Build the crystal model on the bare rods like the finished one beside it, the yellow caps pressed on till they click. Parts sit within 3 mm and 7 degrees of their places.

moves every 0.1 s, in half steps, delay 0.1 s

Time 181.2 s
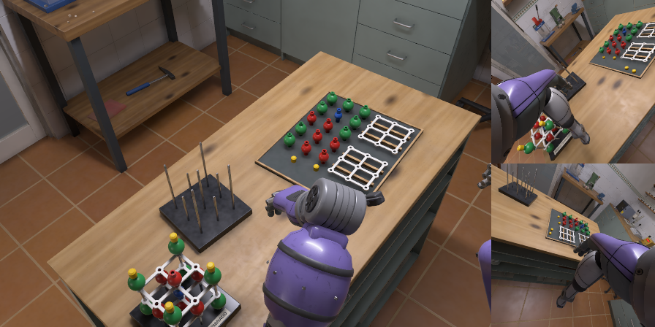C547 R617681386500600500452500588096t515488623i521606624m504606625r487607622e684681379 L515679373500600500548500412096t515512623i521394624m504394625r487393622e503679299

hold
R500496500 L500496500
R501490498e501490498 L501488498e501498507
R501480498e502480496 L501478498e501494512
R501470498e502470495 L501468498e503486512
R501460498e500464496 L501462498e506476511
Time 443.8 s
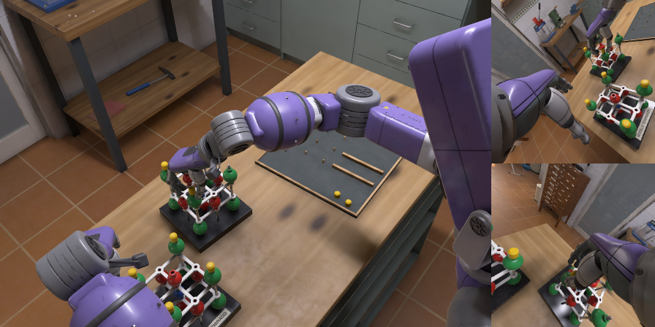C547 R455695410493599491408497539028t515525625i524568625m506568625r490540565e549663436 L432677352500600500530500405096t515512623i521394624m504394625r487393622e486661285

R514506471478500505500
R526514479484500506500e526510519
R523518489e522508515
R515516496
R505514498
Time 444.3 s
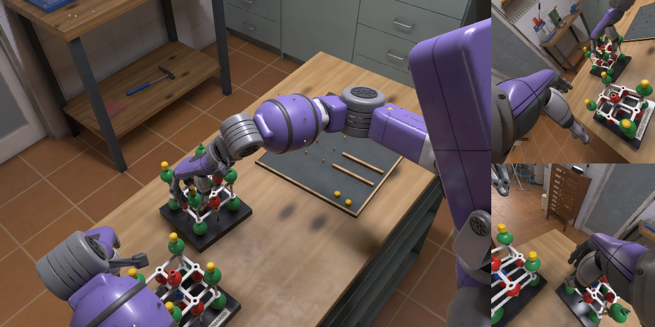C547 R459697404490597478408499539028t515525625i524568625m506568625r490540566e553666439 L432677352500600500530500405096t515512623i521394624m504394625r487393622e486661285

R501518498
R500522500
R500526500
R502534501499500497500
R502538501r501500501
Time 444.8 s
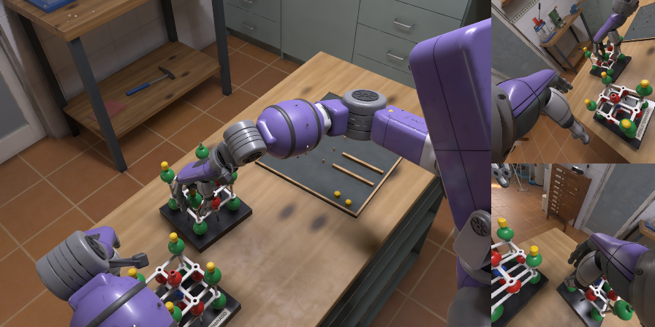C547 R459700404488597479408497539028t515525625i524568625m506568625r490540565e554668439 L432677352500600500530500405096t515512623i521394624m504394625r487393622e486661285

hold
hold
Rr500500501
hold
R502522501r500501502
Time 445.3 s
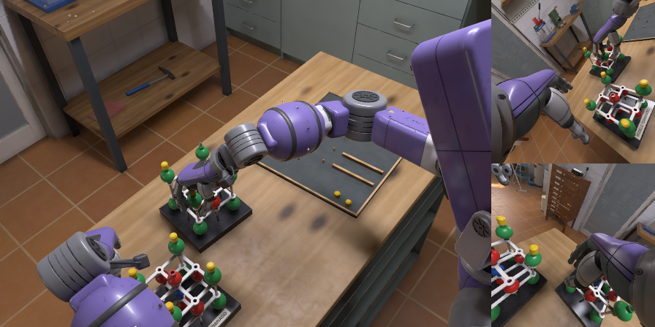C547 R459701404488597481408496539028t515525625i524568625m506568625r490539566e554668439 L432677352500600500530500405096t515512623i521394624m504394625r487393622e486661285

R503500499
R502486501
R499482502
R496480503r500500499
R490482502
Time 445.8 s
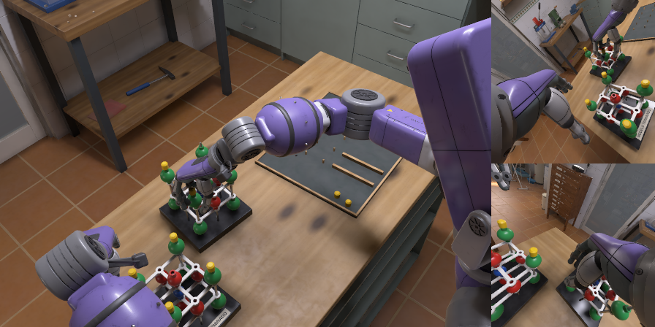C547 R459698404490597478408500539028t515525625i524568625m506568625r490541567e553666439 L432677352500600500530500405096t515512623i521394624m504394625r487393622e486661285

R481482506503500499500
R474484516511500496500
R480490523518500495500
R495500529522500495500
R509508531524500496500
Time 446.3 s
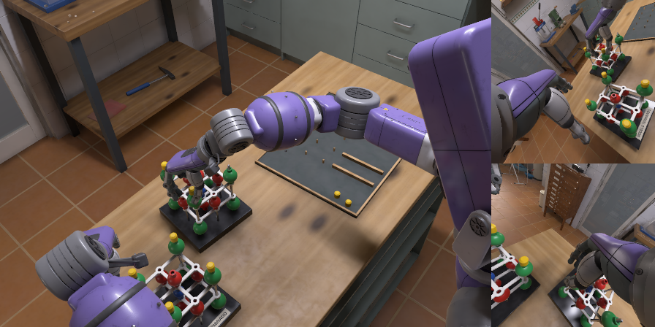C547 R455695409493599489408498539028t515525625i524568625m506568625r490541566e549663436 L432677352500600500530500405096t515512623i521394624m504394625r487393622e486661285

R516508530524500496500e507486508
R516506521518500495500
R507504508508500497500
R501502503
hold
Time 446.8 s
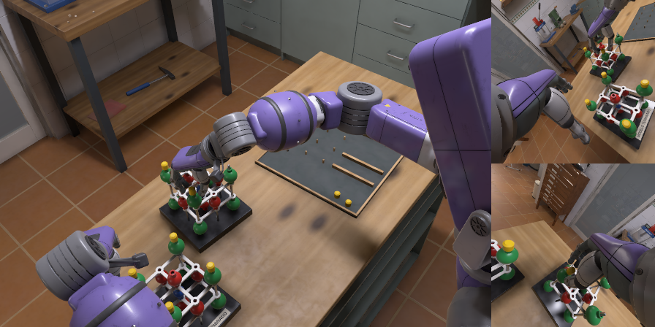C547 R458696414496600501408496538028t515525625i524568625m506568625r490541566e550661438 L432677352500600500530500405096t515512623i521394624m504394625r487393622e486661285

R500500500
Rt500506500i500496501m500496501
hold
Rt500506500i500495500m500495500
Rt500506500i500493500m500494500
Rt500505500i500494500m500494500
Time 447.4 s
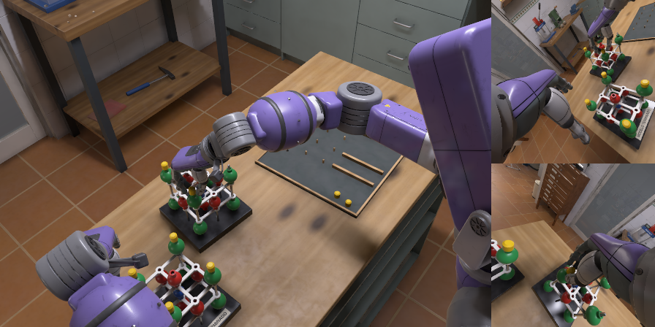C547 R458696414496600501408496538015t515532625i524562626m506562626r490541566e550661438 L432677352500600500530500405096t515512623i521394624m504394625r487393622e486661285

Rt500506500i500494500m500494500
Rt500506499i500493499m500500499
Rt500502499i499498499m500497499
Rt501506498i499497499m500495498r500500498
Ri499498499r500500497
R500498500r500500497
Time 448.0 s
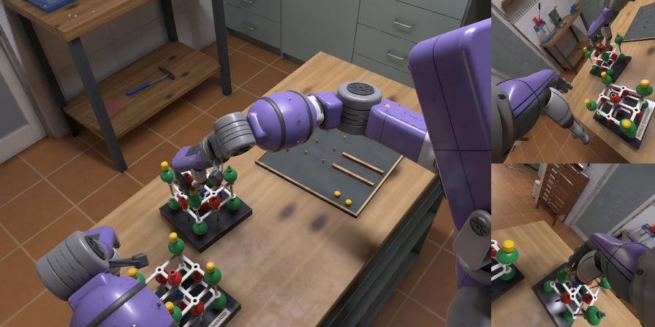C547 R458696414496600501408496538009t515535625i524558626m506560626r490541565e550661438 L432677352500600500530500405096t515512623i521394624m504394625r487393622e486661285

R500494500r500500497
hold
hold
Rt500504499m500497499
R501494498t500501500i500499500m500499500
Rt500499500i500501500m500501500r500500501
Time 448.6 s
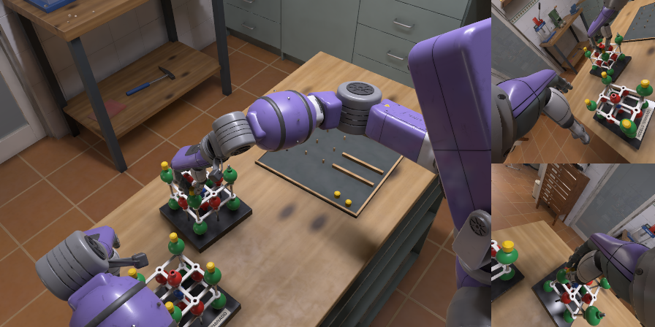C547 R458696414496600501408496538009t515535625i524558626m507560626r490541562e550661438 L432677352500600500530500405096t515512623i521394624m504394625r487393622e486661285

Rt500499500i500502500
Rt500498500i500502500m500502500
Rt500497500i500503500m500502500
Rt500495500i500506500m500505499
Rt500494500i500507500m500505499r500500502
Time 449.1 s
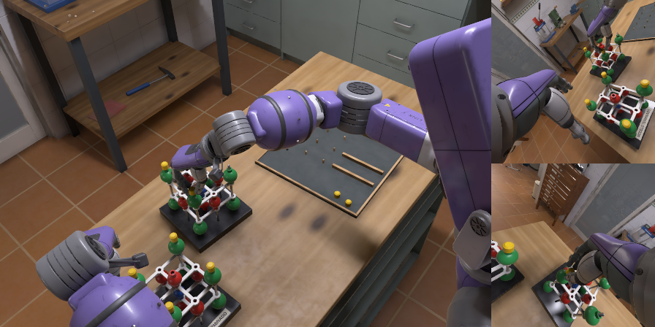C547 R458695414496600501408496538017t515531625i524562626m507564626r490541563e550660438 L432677352500600500530500405096t515512623i521394624m504394625r487393622e486661285

Rm500503499r500500503
Rt500498499
hold
Ri499500500m500499500
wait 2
R502484501t500499501i500501500m500501500
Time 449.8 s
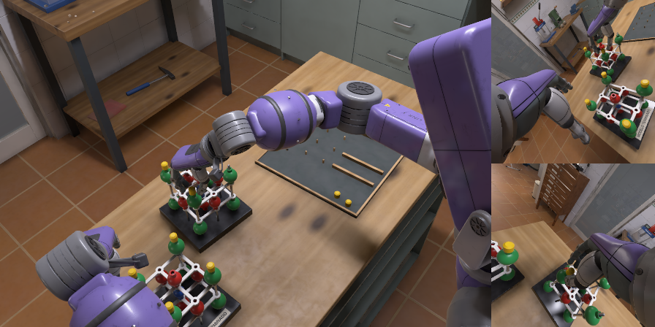C547 R458695414496600501408496538024t515527624i523567626m507566626r490541565e550660438 L432677352500600500530500405096t515512623i521394624m504394625r487393622e486661285

R507468504502498501500r500500501
R528458511502488501500t500499500
R551458518500478500500
R570476525498470499500
R583500527498466499500
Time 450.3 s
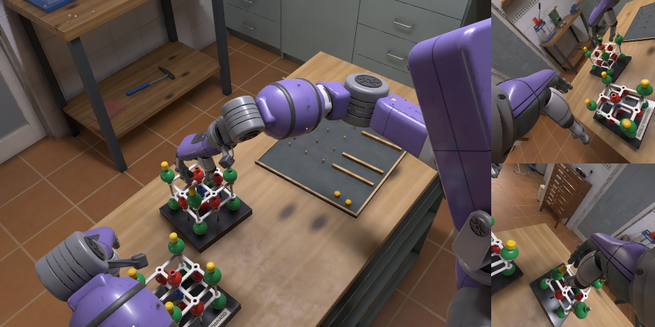C547 R465686417495600502404495528026t515526624i524568626m507568626r490541566e559658444 L432677352500600500530500405096t515512623i521394624m504394625r487393622e486661285

R586518529500464500500
R586526529500464500500
R586536529499462497500
R588542529499462497500e604498524
R587546531498464499500
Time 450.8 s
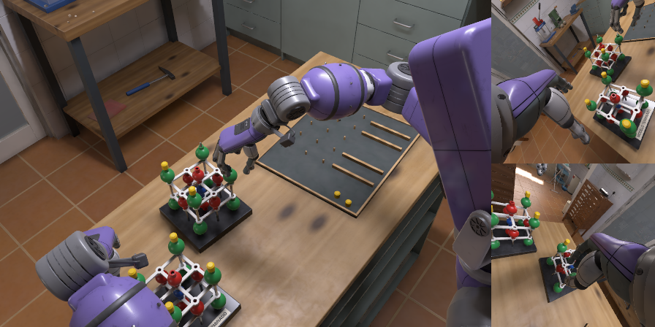C547 R488693424495600500400495495027t515526624i524568626m507568626r490541566e586660453 L432677352500600500530500405096t515512623i521394624m504394625r487393622e486661285

R587546531498464499500
R588548529499462497500
R584546528501462498500
R584548530500464500500
R587548531500464500500
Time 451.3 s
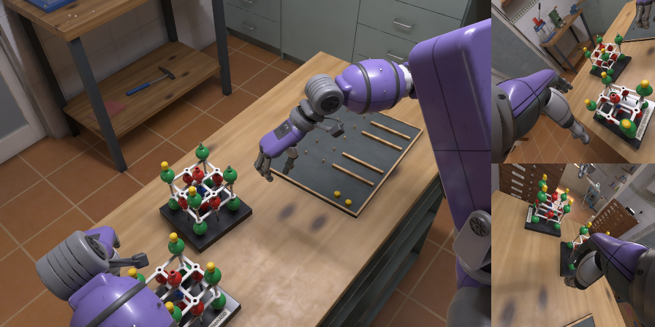C547 R513706432496600498409495459027t515526624i524568626m507568626r490541566e610657454 L432677352500600500530500405096t515512623i521394624m504394625r487393622e486661285

R589548532499462497500
R586546529499462497500
R586548529500462500500
R584546528500462500500
R581546526501464498500
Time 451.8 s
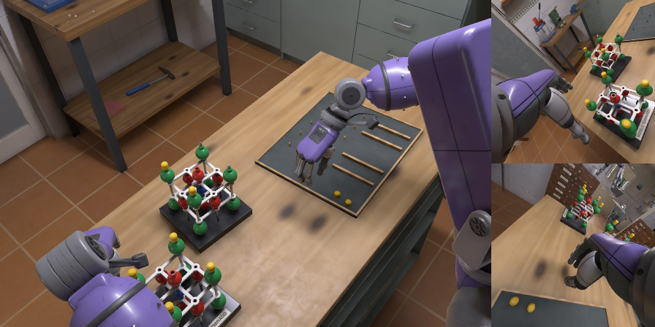C547 R534717440496600497425495434027t515526624i524568626m507568626r490541566e623652451 L432677352500600500530500405096t515512623i521394624m504394625r487393622e486661285

R573544524501468498500
R548538516500478500500
R524534510500488500500
R508522502
hold
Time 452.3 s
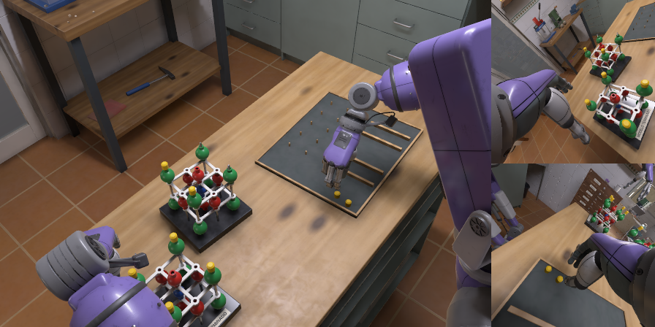C547 R548727444497600496440495420027t515526624i524568626m507568626r490541566e625651450 L432677352500600500530500405096t515512623i521394624m504394625r487393622e486661285

hold
hold
R499512502
R500528504
R501544503
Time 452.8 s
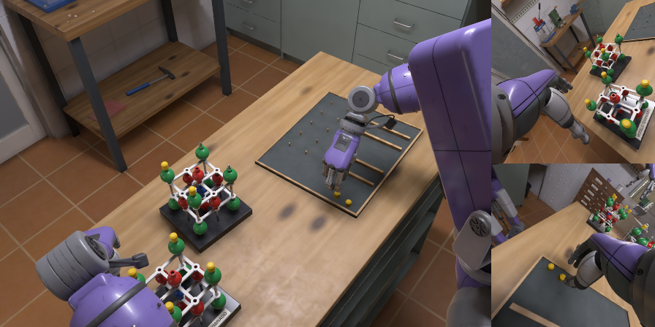C547 R548730444497600496440496420027t515526624i524568626m507568626r490541566e624652450 L432677352500600500530500405096t515512623i521394624m504394625r487393622e486661285

R502552501
R500544500
R500532500
R500516500
hold
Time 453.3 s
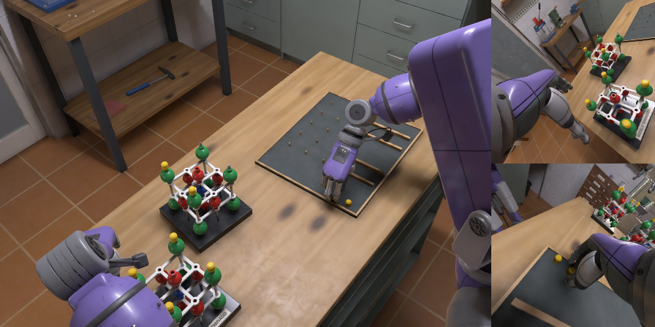C547 R548740444497600496440496420027t515526624i524568626m507567625r490541566e621655451 L432677352500600500530500405096t515512623i521394624m504394625r487393622e486661285

hold
Rt500503500i500495500m500497500
Rt500505500i500493500m500495500
Ri500493499m500495500
Rt500504500i500493499m500494500
Rt500504500i500494500m500495500
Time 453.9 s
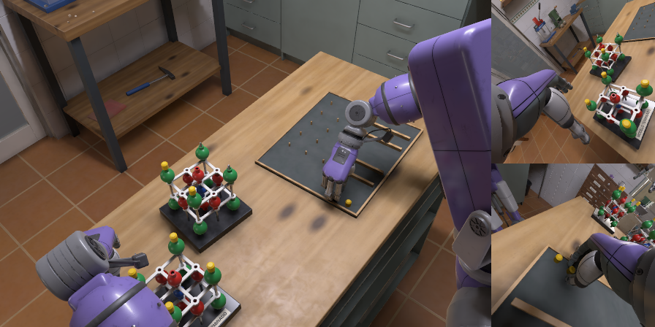C547 R548740444497600496440496420015t515531624i524560625m507562626r490541566e621655451 L432677352500600500530500405096t515512623i521394624m504394625r487393622e486661285

Rt500504500m500494500
Rt500502500i500495500m500494500
Ri500498499m500498499
Rt501507498i499497499m499498498r500500499
Rt501512496i499496498m499497497r500500497
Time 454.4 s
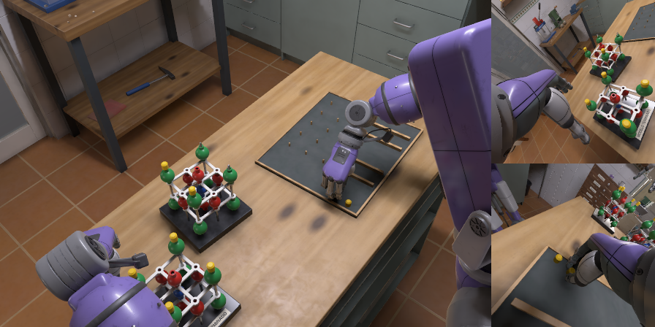C547 R548740444497600497440496420010t515532625i524555626m507558626r490541566e621655451 L432677352500600500530500405096t515512623i521394624m504394625r487393622e486661285

R500498500t501513496i499495498m499495498
R500484500i499494498m500494498r500500497
R499464502r500500497
R495436502r500500497
R486416502500504500500r500500497
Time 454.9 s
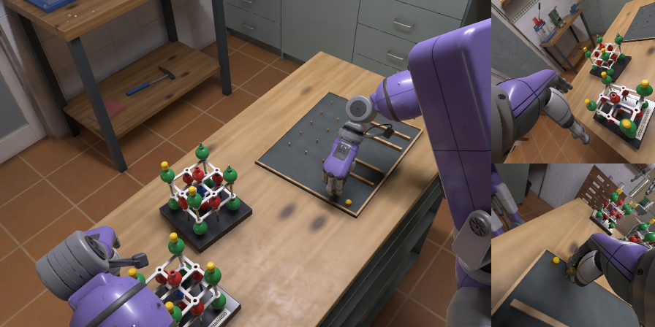C547 R548733445497600497440496420007t515534624i524555625m506558626r490541561e623653451 L432677352500600500530500405096t515512623i521394624m504394625r487393622e486661285

R458416504500510500500
R429428508500516500500r500501497
R407444508498522499500
R400456509500524500500
R398460508500524500500m500494497r500501498e433524514
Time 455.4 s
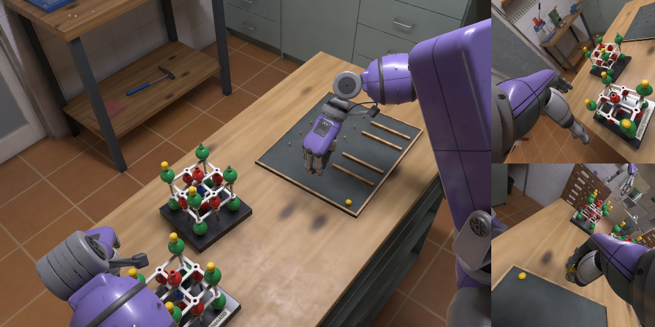C547 R529715447497600497429496430007t515534624i524555625m506558626r490542557e616656453 L432677352500600500530500405096t515512623i521394624m504394625r487393622e486661285

R400458509500524500500
R397456510502524501500
R397460510502524501500
R395458511501524503500
R400460509499524502500
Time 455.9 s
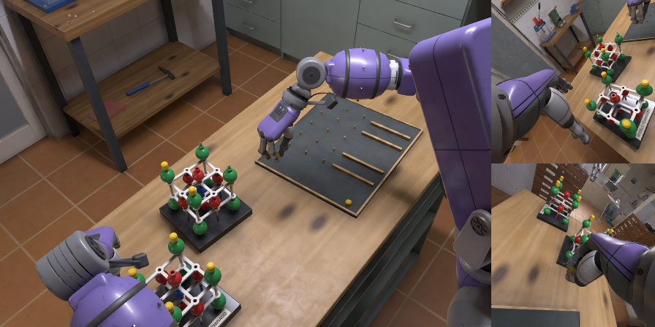C547 R502704449497600497415496447007t515534624i524555625m507558625r490542556e594660454 L432677352500600500530500405096t515512623i521394624m504394625r487393622e486661285

R400458509500524500500e414496489
R399458511502524501500e409486485
R399460511502524501500e409482478
R397458510502526501500
R404462511502524501500
